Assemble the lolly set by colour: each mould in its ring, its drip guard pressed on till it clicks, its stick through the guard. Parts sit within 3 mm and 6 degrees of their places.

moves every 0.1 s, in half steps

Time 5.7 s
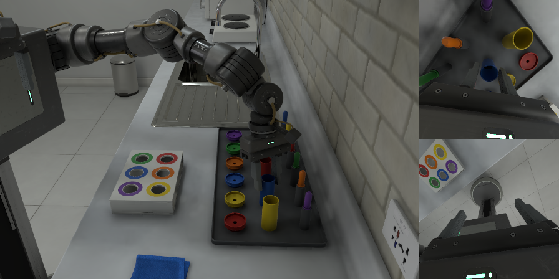C530 R400571407500600500460500408110e368502350 L529638429509598481411500455035e471560479

hold
hold
L500502500
L500502500500500500497
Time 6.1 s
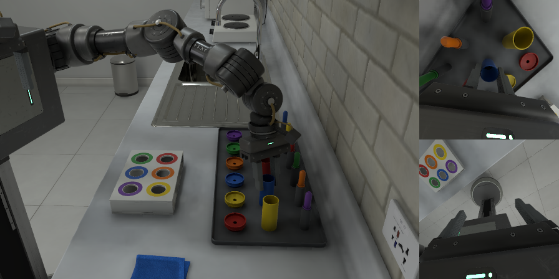C530 R400570407500600500460500408110e368502350 L529638429509598481411500455034e471560479

hold
hold
hold
L500486500
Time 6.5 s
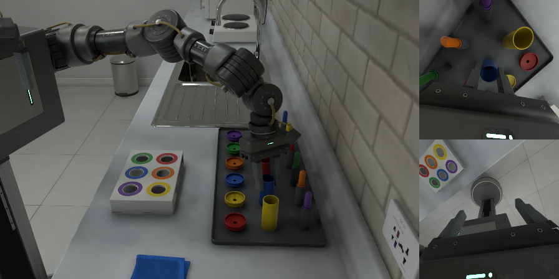C530 R400570407500600500460500408110e368502350 L529638429509598481411500455034e471560480

L493468503
L467448510
L435438517
L405444525
